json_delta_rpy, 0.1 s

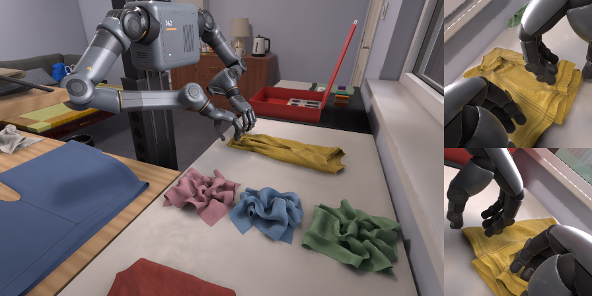R 420 -99 797, 15 10 -98, 82 54 18, 33, tips 16 22 123, 26 71 125, 6 71 125, -15 72 121. L 414 9 792, 7 -4 -100, -95 29 -8, 33, tips 17 -22 124, 26 -71 125, 6 -72 125, -15 -72 121. Base. Camera 840 -844 1199, -46 75 -47, 85 52 0

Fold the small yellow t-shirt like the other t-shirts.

{"right": {"position": {"x": 0.1, "y": 0.7, "z": -2.9}}, "left": {"position": {"x": 1.8, "y": 0.2, "z": -2.5}}}
